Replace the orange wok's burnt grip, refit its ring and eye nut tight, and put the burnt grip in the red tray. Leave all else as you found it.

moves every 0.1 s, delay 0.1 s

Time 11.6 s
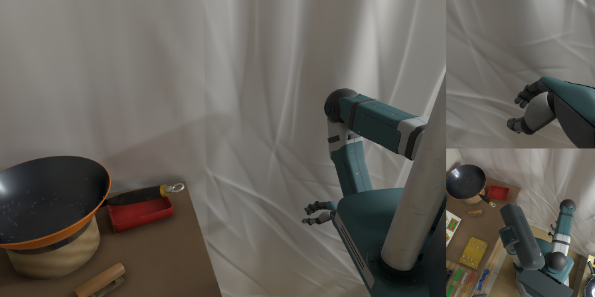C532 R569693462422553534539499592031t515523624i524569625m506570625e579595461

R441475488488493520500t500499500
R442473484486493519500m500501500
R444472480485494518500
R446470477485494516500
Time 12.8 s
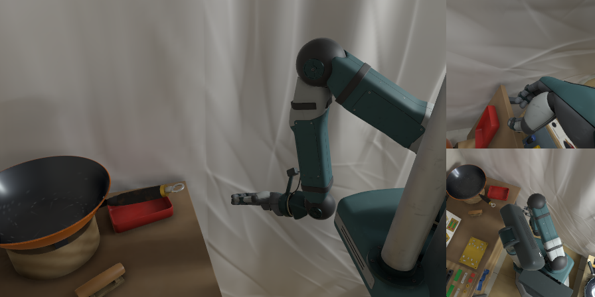C532 R511658438400503499501564577032t515523624i524571625m507570625e550554421

hold
R499499500499500501500
R495491501496502503500
R490481502492503505500
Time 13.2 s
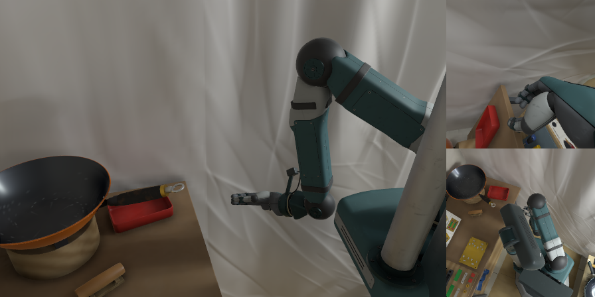C532 R511658438400503499501564577032t515523624i524571625m507570625e550554421

R484470498487503507500
R478461491483503509500
R474457479481501510500
R473457469480499510500
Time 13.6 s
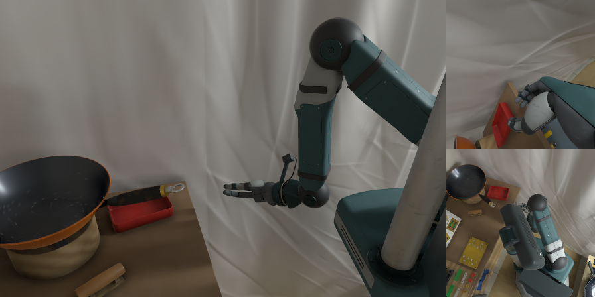C532 R504645437400493504497577564032t515523624i524571625m507570625e556541414

R475459460481497508500
R477462454483495507500
R481466449484494505500
R485470448485493504500
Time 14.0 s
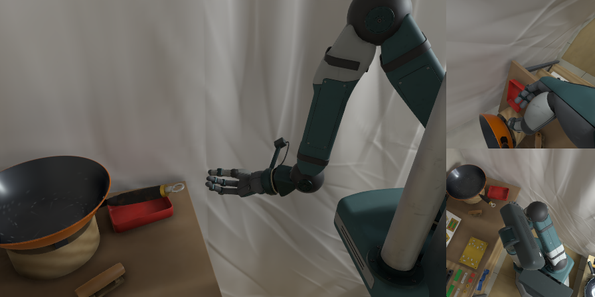C532 R494627422402482505485590540032t515523624i524571625m507570625e567526399

R489476451487493503500
R492481458490494502500
R495487468493495501500
R498492477495496501500
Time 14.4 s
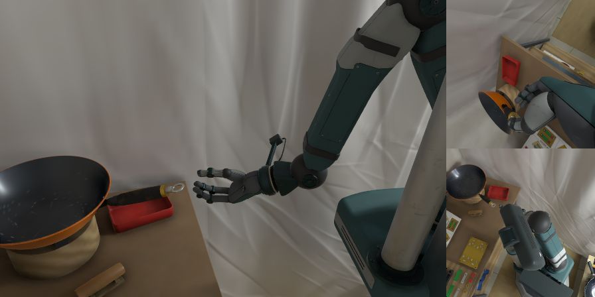C532 R489615403402478501478596520032t515523624i524571625m507570625e577518389

R499497487
hold
hold
hold
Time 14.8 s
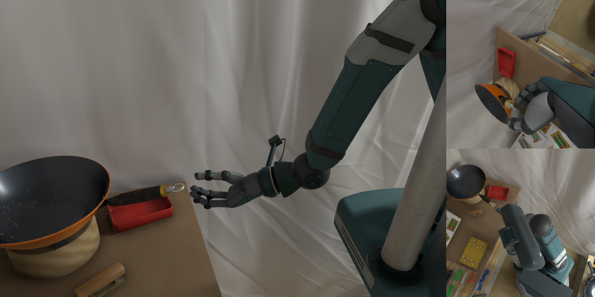C532 R488613397403477498477596515032t515523624i524571625m507570625e580517386

hold
R500501500
hold
hold
R500502500
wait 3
R494504503
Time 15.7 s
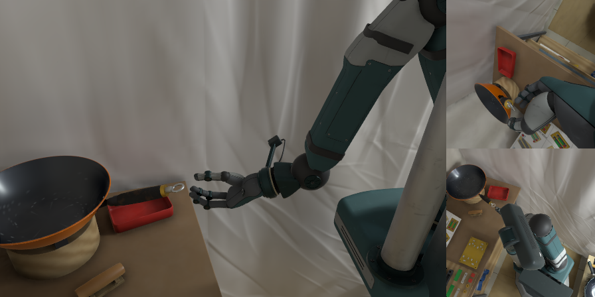C532 R488613396403477498477596515032t515523624i524571625m507570625e579517386

R486508504500501501500
R481509504
R481509503
R485507502
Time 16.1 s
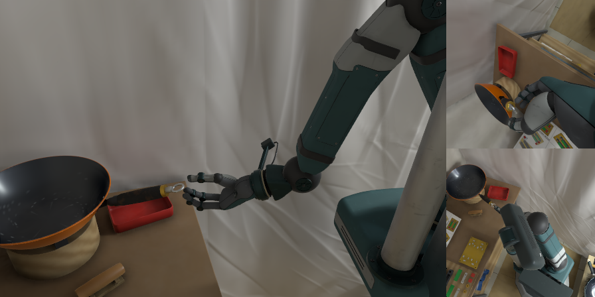C532 R483615398403476499476596515032t515523624i524571625m507570625e574520387

R489505502
R494503501
hold
R500501500
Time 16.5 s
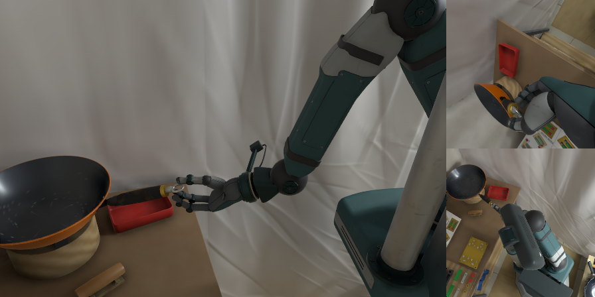C532 R478617398403476499476596515032t515523624i524571625m507570625e570522388

hold
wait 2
Rt500510500i500489500m500490500
R499501500t500503500i500498500m500498500
Rt500503500i500496500m500496500
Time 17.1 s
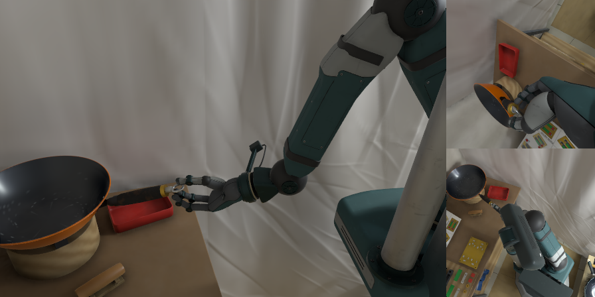C532 R478617398403476499476596515023t515528624i524566626m507566626e570522388

Rt500503500i500495500m500495500
Ri500494500m500495500
R501501500504499500500t500504500m500496500
R501500502522492498500t500501500i500498500
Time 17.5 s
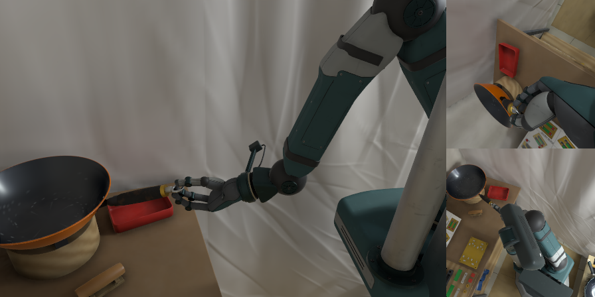C532 R478617398403476499476596516015t515531624i524561626m507561625e570522388

R500500505541486495500t500504499i499497499m500497499
R500498506550483494500t500501499i500498499m500499499
R499497505552482494500t500502500i500499499m499500500
R499496504553482494500t500499500
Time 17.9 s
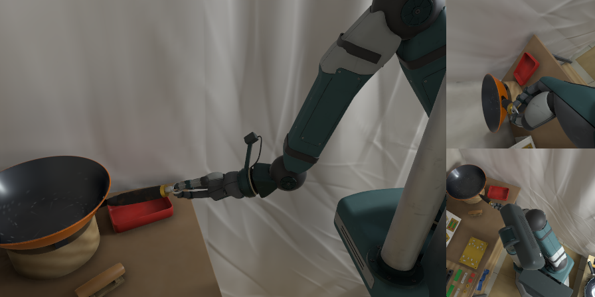C532 R478617399405493469474574562012t515533624i524560625m507559625e570522389

R499495503554482494500t500503499i499497499m500498499
R499494502554481494500t500508498i499495499m500496499
R498495500554481494500
R498495499554481494500t501507498i499495499m500498499
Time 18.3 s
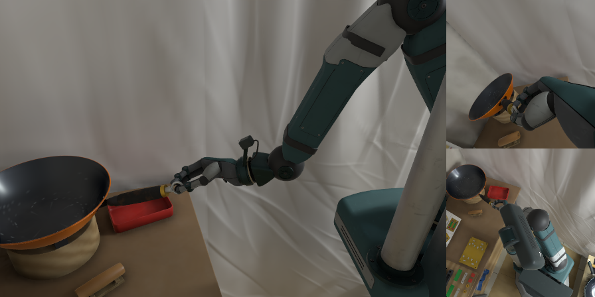C532 R478616399418534454456513589008t515535623i524559625m506557624e574520391

R498495497554481494500t501505499
R498496495554481494500t501503499i500497499
R498497494554481494500t501502500m500500501
R498498493555481494500t501501500i500498500m500501501
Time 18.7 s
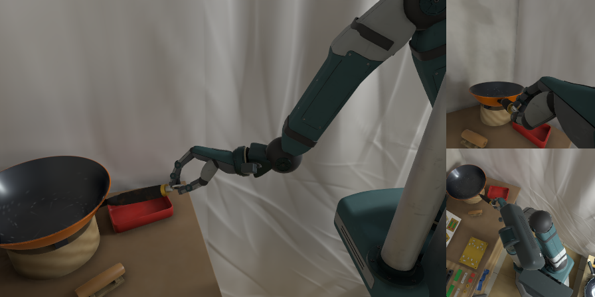C532 R477615399433570476433456559007t515535623i524558625m506556623e577518390

R499499492555480494500t500501500i500499500
R499500491555480494500t500501500m500502501
R499502491555481494500i500499500
R500503492555481494500t500501500
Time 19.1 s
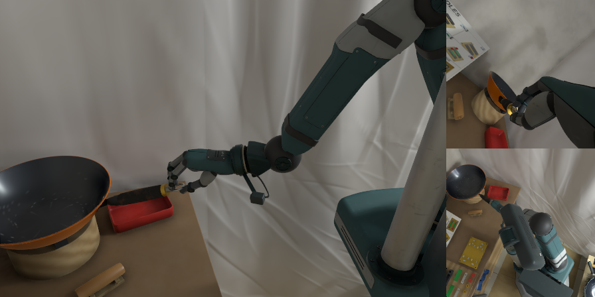C532 R477615398440577521420440491010t515533624i524558625m506557625e579517388

R501505493555481493500t500501500i499500500
R501506494555481493500
R502506495555481493500
R502507497555481494500t500502499
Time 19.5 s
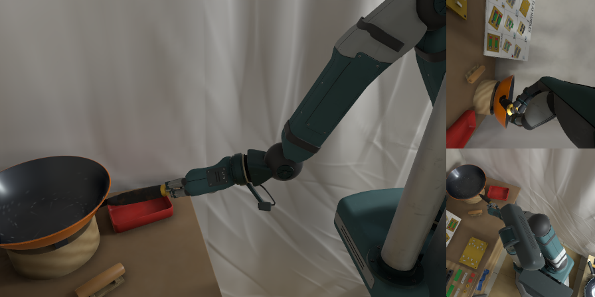C532 R477616397434549557428480434013t516531625i523559626m506558625e578518386

R502507499555481494500i501500500m500501500
R502507501554481494500
R503506502554481494500
R503506503554481494500
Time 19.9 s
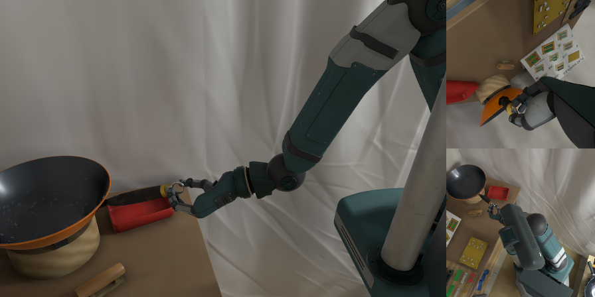C532 R478617397420506559449546427013t516531624i524560626m506559625e575519385

R502506505554482494500
R502504507554482494500i499498500m500499500
R501502508550483494500t499502500
R501501506531490496500i499498499
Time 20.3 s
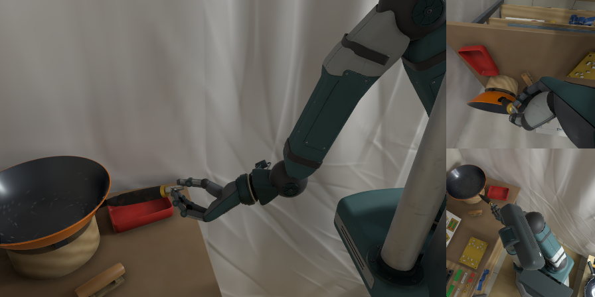C532 R478617397406478527470592473013t516532624i524560626m506558625e571521386

R500501503511496499500i500498499
hold
Rm500501500
R500500501500500500500
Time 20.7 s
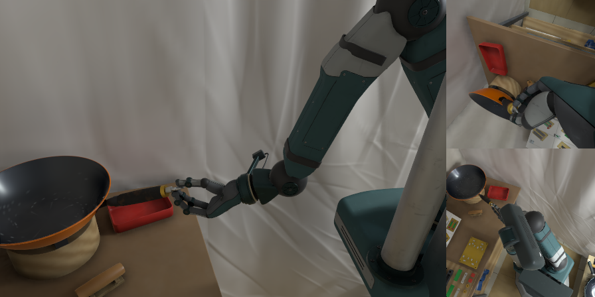C532 R478617398404476517474596489011t516533625i524560626m506558625e571522386

hold
Rt500500499i500499500
Rt500499500i499500500m500499500
Rt500497500i500502500m500502500
Rt500495501i500504500m500504500
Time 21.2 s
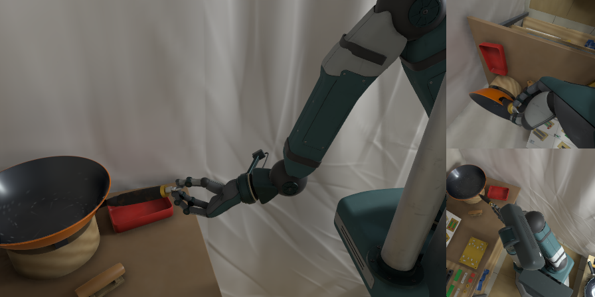C532 R478617398404476517474596489012t515533624i524560626m506559625e571522386

Rt500490500i500510499m500511500
Rt500491500i500511499m500511500
Ri500508500
Ri500503500m500504500
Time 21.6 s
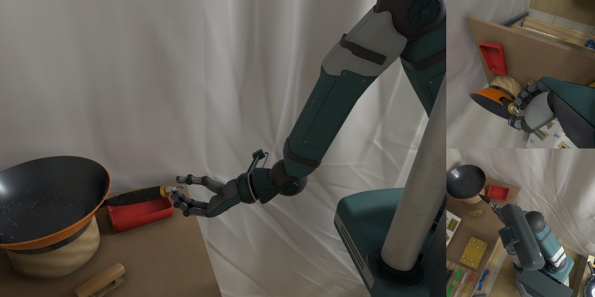C532 R478617398404476517474596489029t515524624i524569625m506568625e571522386

hold
hold
R500501498488504502500
R500500495467511504500
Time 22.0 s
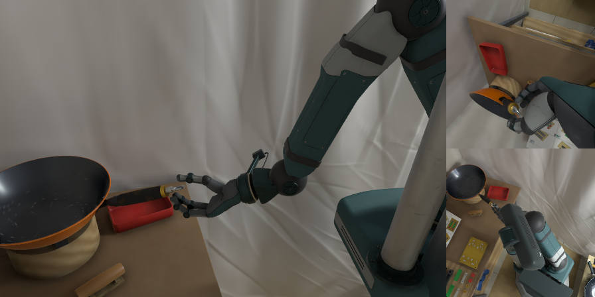C532 R478617398405476518473595487035t515522624i524572625m506572625e571522386

R500499494453516505500
R499497495448518506500
R498496496446518506500
R498496496446518506500
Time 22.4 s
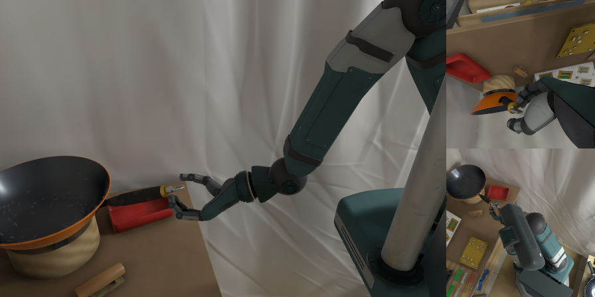C532 R478617398414493551457566438035t515522624i524572625m506572625e573520385

R499495497446518506500
R499495498445519506500
R498496500445519506500
R498496501445519506500
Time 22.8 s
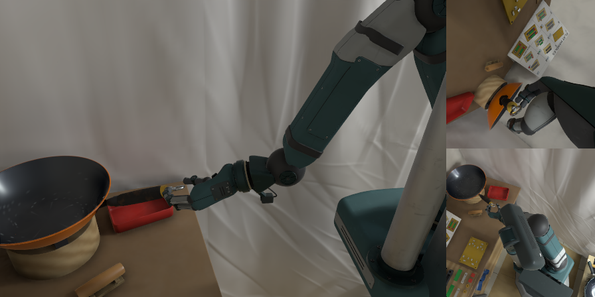C532 R478616397430535562434502425035t515522624i524572625m506572625e577518385

R499496503445519506500
R499497504445519506500
R499498505445519507500
R499499506445519507500
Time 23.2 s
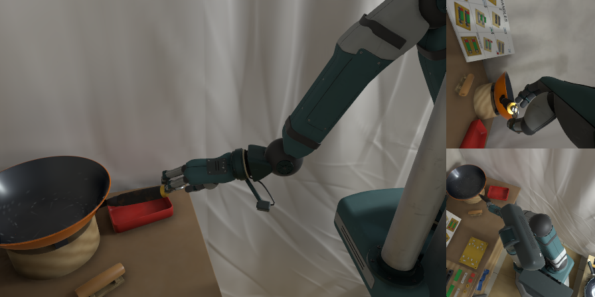C532 R478615398440572536420449468035t515522624i524572625m506572625e579517387

R500500506445519506500
R501501506445519506500
R501502505458515505500
R500502503479507503500
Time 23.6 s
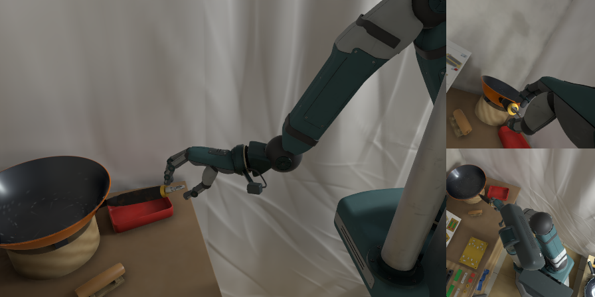C532 R477615398437577491426444536035t515522624i524572625m506572625e579518389

hold
R501501501500500500500
R501501501
R500501500500500500500t500512500i500489500m500488500
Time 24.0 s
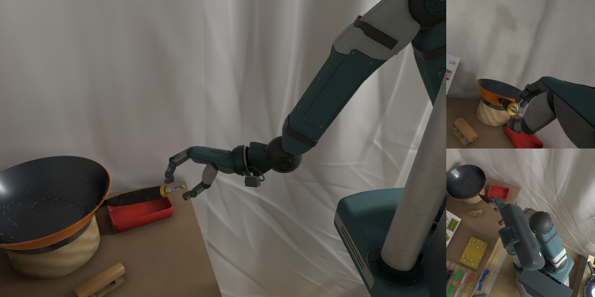C532 R477615398436575485428447544035t515522624i524572625m506572625e578518389

hold
R500502500t500503500i500497500m500498500
Rt500505499i499498500m500499499
R501501500499500500500t500502500i500497500m500498500
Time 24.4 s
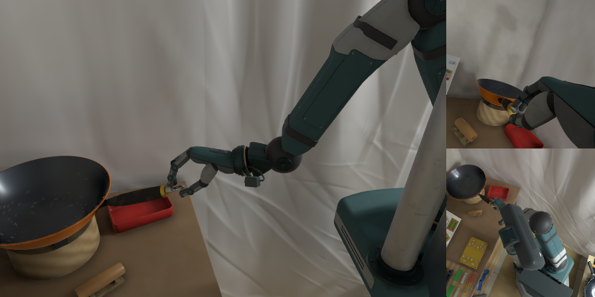C532 R477616398436575485428447545019t515530624i524564625m506564625e578518389

Rt500504499i500497499m500496499
R500500499512496499500t500506498i500497499m500496499
R499500497534488497500t500499500i500501500m500501500
R499499494550483495500t500502500i500499500m500499500
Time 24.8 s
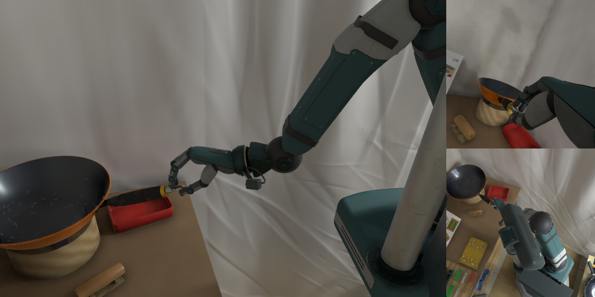C532 R478616398437577492426443534010t516535623i524560625m506560624e578518389

R499500493554481494500t500505499i500497500m500498500
R500502493555481493500t500509498i499495499m500496499
R500504493555481494500t500509497i499496499
R501505494555481494500t500508498i499496499
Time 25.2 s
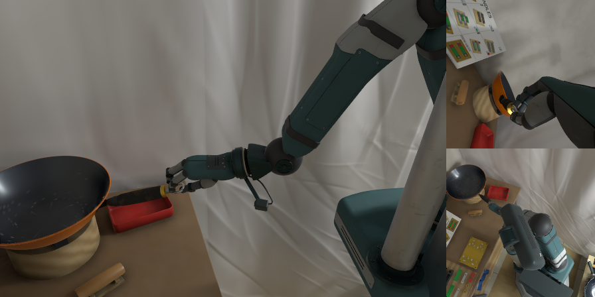C532 R477615398440570537421450466008t516536624i524559625m506558624e579517387

R501506495556481494500t500504499i500498500
R501507496555481493500t499501500i500499500m500501500
R502507498555481493500t499501500
R502508500555481494500m500501501
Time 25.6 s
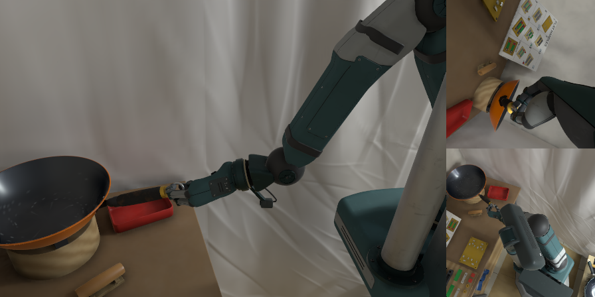C532 R478616397429533562435504424008t515536624i523559625m506558624e577518385

R502508502555481494500
R502507503554482494500t500501500i501500500
R503506505554482494500
R502505506554482494500t500501500i500501500m500501500
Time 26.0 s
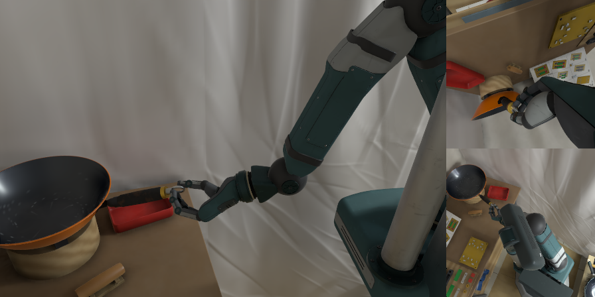C532 R478617397414492550458567439009t515535624i524559625m506559625e573520385

R501503508554482494500t500501500
R501502507542486495500
R501501504521493498500t500501499
R500501502
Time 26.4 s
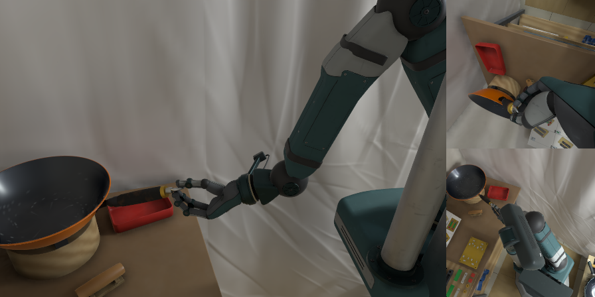C532 R478617397405476517473596487011t515534625i524560625m506560625e571522386

hold
Rt501502500i500499500
Rt501504499i500498500m500499500
hold
hold
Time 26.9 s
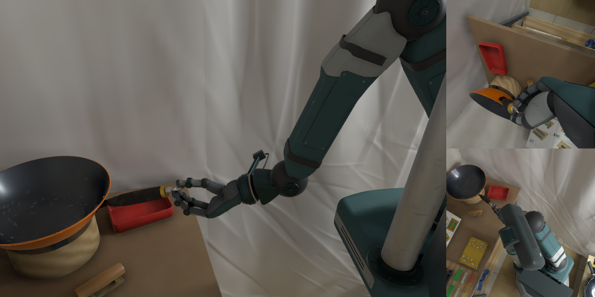C532 R478617398405475516473596489011t515534624i524560625m506559625e571522386

Rt500501500i500500499
Rt500498501i500502500m500502500
Rt500495500i500504500m500504500
Rt500494500i500506500m500506500
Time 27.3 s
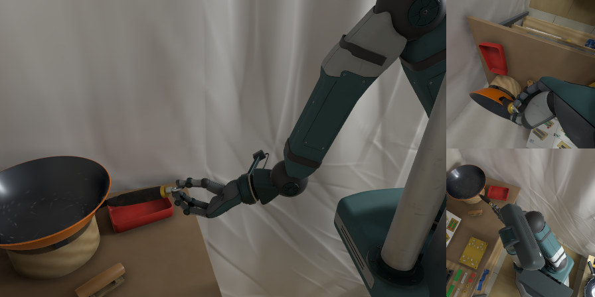C532 R478617398405475517473596489012t515533624i524561625m506560625e571522386

Rt500489500i500510500m500511500
hold
hold
hold
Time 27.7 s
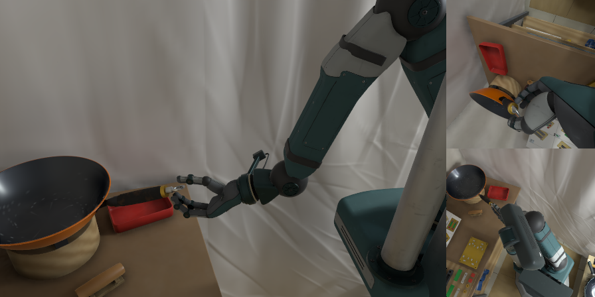C532 R478617398405475517473596489033t515523624i524571625m506570625e571522386

hold
R500501500497501500500
R500501497481507502500
R499500495463513504500
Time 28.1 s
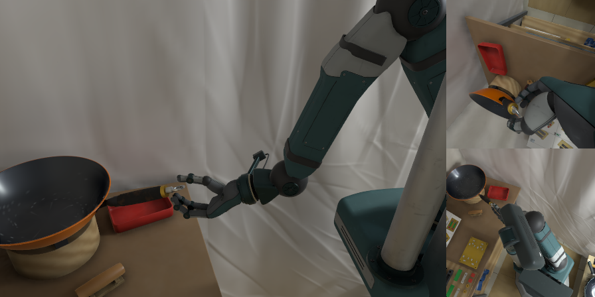C532 R478617398405476519473595484035t515522624i524572625m506571625e571522386

R499498494454516505500
R499497495452516505500
R499497496452517505500
R498496497451517505500
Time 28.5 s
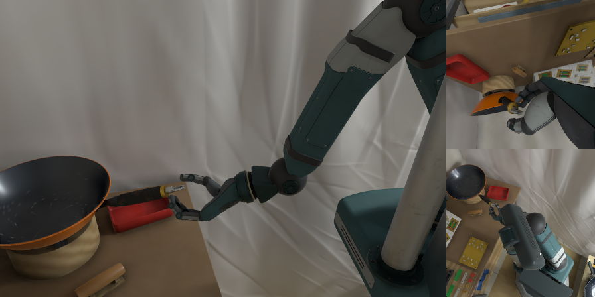C532 R478617397415494552457565437035t515522624i524572625m506571625e573520385

R498496497451517506500
R499496498451517506500
R499496500451517505500
R498496501451517505500
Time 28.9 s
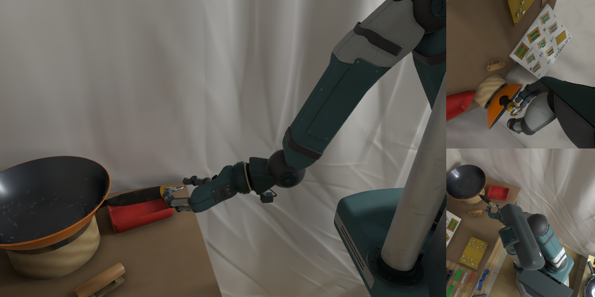C532 R478616397429531563436507424035t515522624i524572625m506571625e576519385

R498497502451517506500
R499497502451517506500
R500497503451517506500
R500498505451517506500
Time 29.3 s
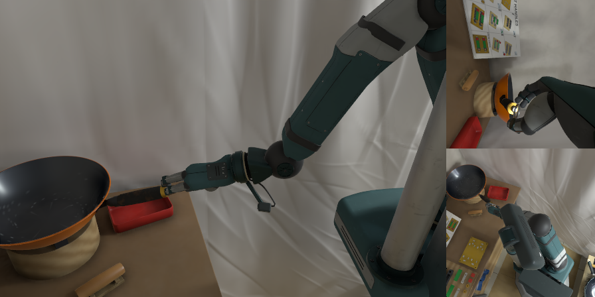C532 R478616397439566543422456457035t515522624i524572625m506571625e579517386

R499500506451517506500
R499501506451517505500
R500501506450517505500
R501501505454516506500
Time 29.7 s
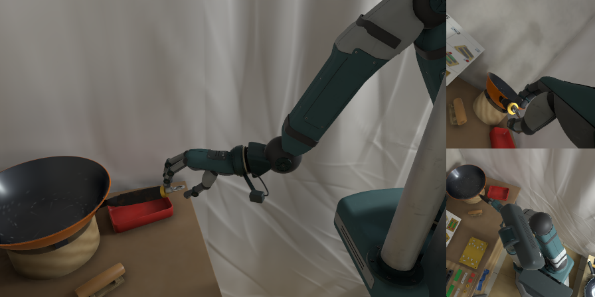C532 R477616398439579503422440517035t515522624i524572625m506571625e579518388

R501502503471510504500
R501502502489504501500
hold
hold
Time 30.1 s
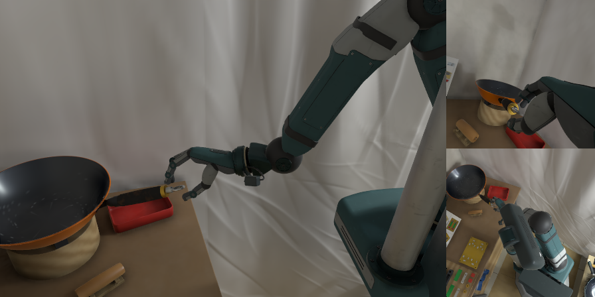C532 R477616398435574484429448547035t515522624i524572625m506571625e578518389

R500501500502500500500t500507500i500494500m500495500
R500502501503499500500t500512500i500488500m500489500
Rt500503500i500496500m500498501
Rt500505499i499498500m500498500
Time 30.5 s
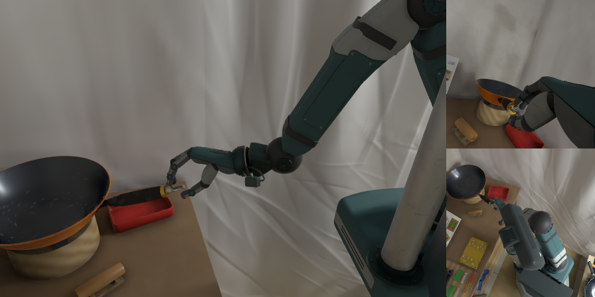C532 R478616399435575485428447545020t515529625i524564626m506564625e578518389

Rt500504500i500496500m500496500
R500501499503499500500t500503499i500497499m500497499
R500500497522492497500t500506499i500495499m500496499
R499499495543485495500t500501500i500499500m500499500
